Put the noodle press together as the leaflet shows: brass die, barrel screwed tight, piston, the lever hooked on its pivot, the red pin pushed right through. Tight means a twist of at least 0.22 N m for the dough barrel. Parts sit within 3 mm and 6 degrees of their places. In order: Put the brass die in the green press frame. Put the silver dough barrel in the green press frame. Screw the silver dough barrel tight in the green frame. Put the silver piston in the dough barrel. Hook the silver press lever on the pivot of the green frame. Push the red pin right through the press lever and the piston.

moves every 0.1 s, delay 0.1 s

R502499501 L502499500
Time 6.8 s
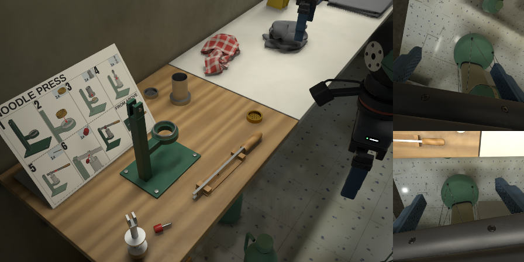C543 R567613466500600500543500590110e651594553 L561615348500600500543500590110e593548226

B503499500
B510498500
B518496500
B526494500
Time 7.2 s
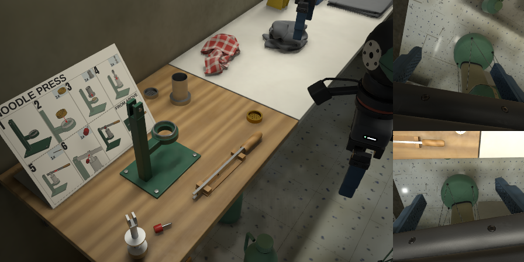C543 R565612468500600500543500590110e648594555 L558614350500600501543500590110e590548229

L499499503 B530493501
B530493501
B527494500
B522496500
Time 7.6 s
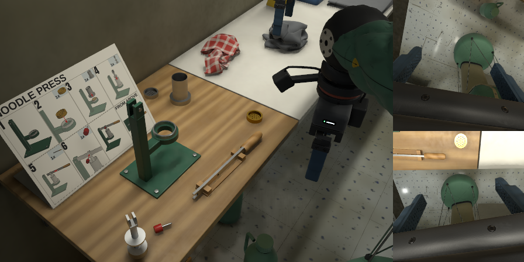C543 R553613477501600500543500590110e637594563 L547615359500600500543500590110e581548236

B513498500
hold
hold
hold
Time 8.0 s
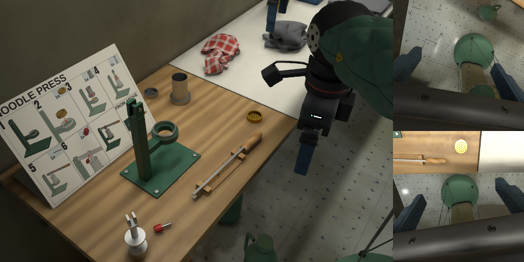C543 R552612478500600500543500590110e635594565 L546614360500600500543500590110e578548238

hold
hold
R500508502500500500468e502497500
R501516502e507494502
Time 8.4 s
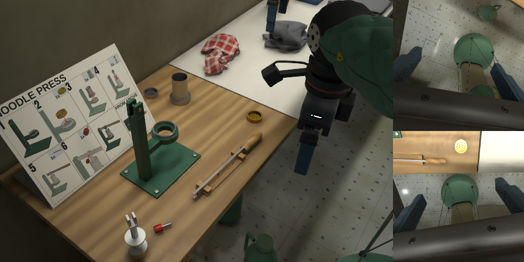C543 R551614479500600500543500590110e636593565 L545615360500600500543500590110e578548238

R501528503e506504504
R500540505e503519506
R498549507e501527506
R497553507e501528506 L501499501
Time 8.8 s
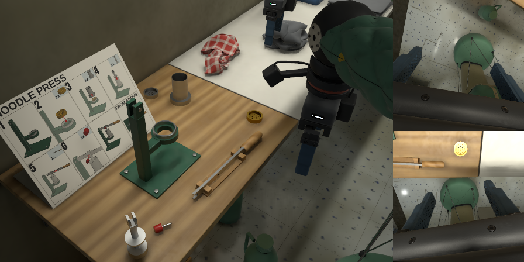C543 R550631480500600500543499590078e638598567 L545615360500600500543500590110e578548238

R497553506e500528505
R498552505e500527504
R499552505e500527503
R499552506e502528504
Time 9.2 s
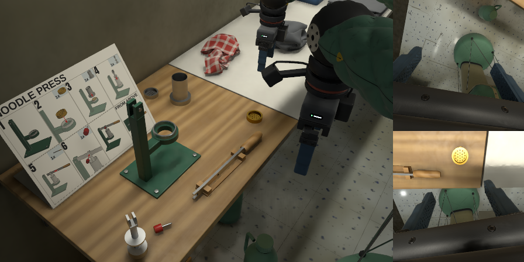C543 R549654483501600500543499590078e639609569 L545615360500600500543500590110e578548238

R498552506e501528503
R498553506e499527501
R498553505
R498551505
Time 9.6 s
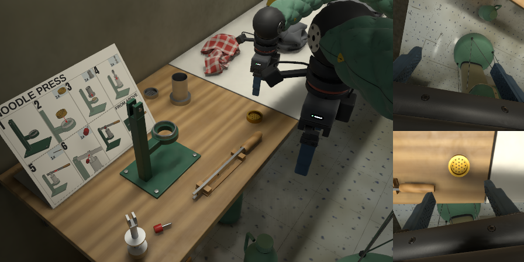C543 R547677485501600500543500590078e640620570 L545615360500600500543500590110e578549238

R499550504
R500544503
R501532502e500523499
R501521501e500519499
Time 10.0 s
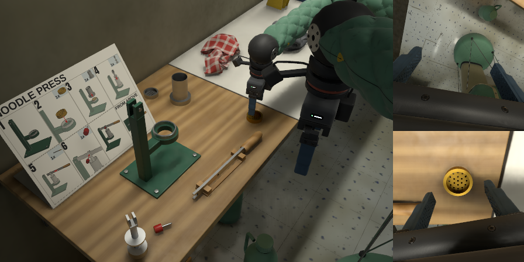C543 R547696486501600500543500590078e640631570 L545615360500600500543500590110e578548238

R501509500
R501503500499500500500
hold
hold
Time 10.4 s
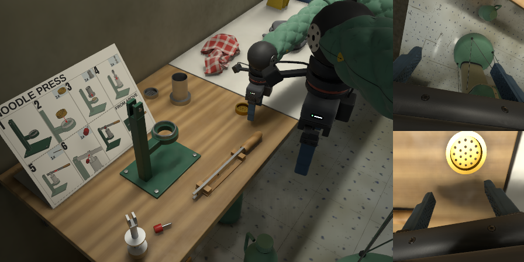C543 R547699486500600499543500590078e640633570 L545615360500600500543500590110e578548238

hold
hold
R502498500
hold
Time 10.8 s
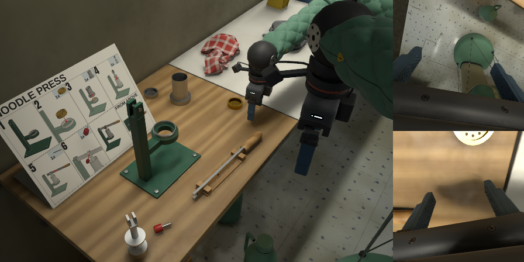C543 R547699486500600499543500590078e640633570 L545615360500600500543500590110e578548238

hold
R501498501
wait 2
R497495505
R492490511
